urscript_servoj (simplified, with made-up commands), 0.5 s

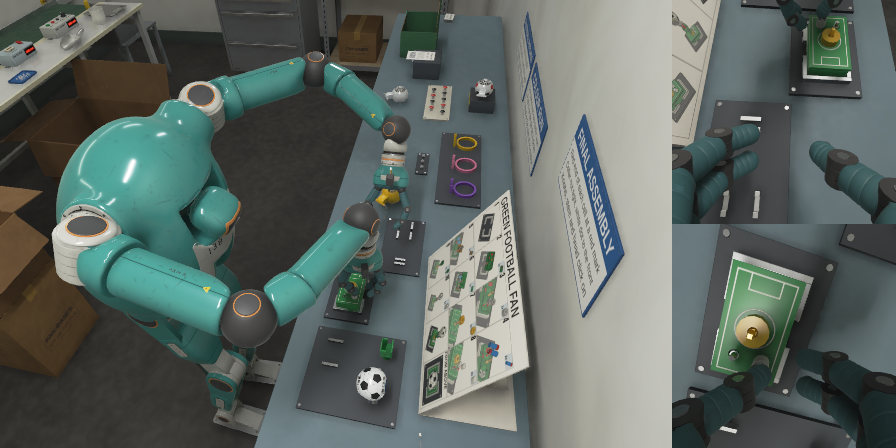R joints 88 32 -71 83 -98 88 -132, 490 -23 67, -1 0 -100, 94 35 -1, 18, tips 0 -18 145, 12 17 146, -12 16 146. L joints 83 67 -77 88 -56 58 -153, 517 168 108, 1 -58 -82, -100 -1 0, 37, tips 0 28 145, 12 -26 147, -12 -27 147. Torso joints 471. Base. Camera 619 -634 936, -20 67 -72, 97 23 -6
right: servoj([1.5373, 0.5550, -1.2370, 1.4474, -1.7066, 1.5410, -2.3024])
right: rq_move(220)
right: set_thumb([0.000, -0.018, 0.145])
right: set_index([0.012, 0.017, 0.146])
right: set_middle([-0.012, 0.016, 0.146])
left: servoj([1.4468, 1.1758, -1.3525, 1.5430, -0.9815, 1.0073, -2.6758])
left: rq_move(180)
left: set_thumb([0.000, 0.028, 0.145])
left: set_index([0.012, -0.026, 0.147])
left: set_middle([-0.012, -0.027, 0.147])
set_torso([0.471])
set_base([0.000, 0.000, 0.0000])

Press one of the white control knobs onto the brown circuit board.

right: servoj([1.5309, 0.5546, -1.2429, 1.4503, -1.7156, 1.5320, -2.2991])
right: rq_move(218)
right: set_thumb([0.000, -0.018, 0.146])
right: set_index([0.012, 0.017, 0.147])
left: servoj([1.4487, 1.1759, -1.3513, 1.5408, -0.9807, 1.0093, -2.6766])
left: set_middle([-0.012, -0.026, 0.147])
set_base([0.000, 0.000, 0.0002])
